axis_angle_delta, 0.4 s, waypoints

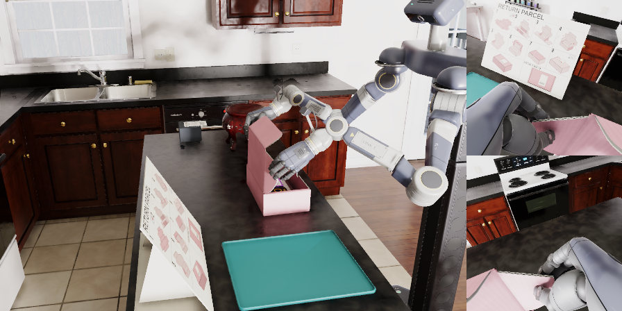R 655 -168 191, 42 57 -70, 81 -58 0, 0, tips 15 36 124, 21 50 123, 4 53 126, -12 58 122, -27 49 109. L 634 173 191, 48 -51 -71, -73 -68 0, 0, tips 14 -36 124, 21 -48 125, 4 -53 125, -12 -58 122, -27 -49 110. Base. Camera 904 1426 750, -11 -92 -37, -99 12 -2

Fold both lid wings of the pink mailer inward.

right position: -2.3 1.7 0.1; rotation: 0.02 0.02 -1.00 12.5; thumb: 0.1 1.1 -0.4; index: 0.0 -0.2 -0.1; middle: 0.0 -0.7 -0.3; ring: 0.0 -0.3 -0.1; little: 0.0 0.1 0.0
left position: -2.1 -2.1 0.1; rotation: 0.01 -0.01 1.00 12.1; thumb: 0.2 -1.4 -0.5; index: -0.1 0.7 -0.2; middle: 0.0 0.4 -0.2; ring: 0.1 0.4 -0.1; little: 0.0 0.0 0.0
base: 0.0 0.0 0.0
